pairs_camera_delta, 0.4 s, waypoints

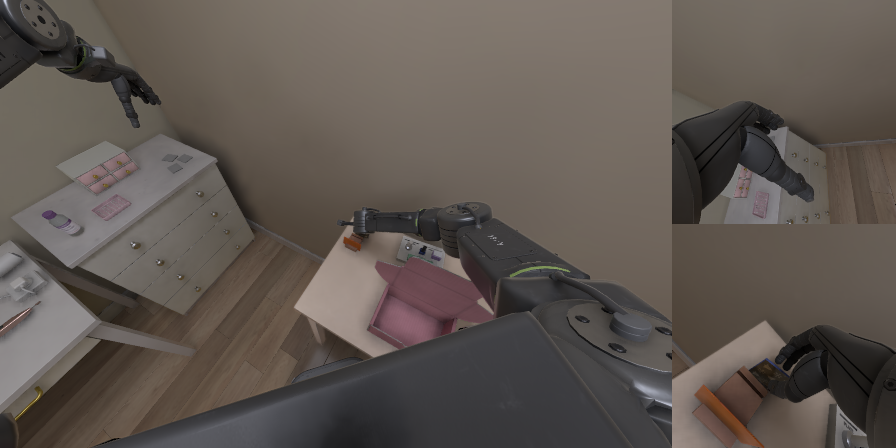R 105 21 881, -1 59 81, 32 -76 56, 22, tips 13 22 104, 20 56 105, 5 56 105, -8 34 55, -18 33 50. L -429 -255 505, 0 59 81, 4 81 -59, 81, tips 13 10 103, 18 -89 104, 3 -90 105, -11 -90 102, -24 -88 86. Base. Head -15 54. Camera 1559, 0 -59 -81

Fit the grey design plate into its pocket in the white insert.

R: position x=+1 y=+1 z=+2 rotation rx=+0.1 ry=+0.0 rz=+0.0 grip=-1 thumb thumb_x=+0 thumb_y=+2 thumb_z=+0 index index_x=+0 index_y=-1 index_z=+0 middle middle_x=+0 middle_y=-1 middle_z=+0 ring ring_x=+0 ring_y=+0 ring_z=+0 little little_x=+0 little_y=+0 little_z=+0 | L: position x=+0 y=+0 z=+0 | base forward=+0 left=+0 turn_left=+0.0
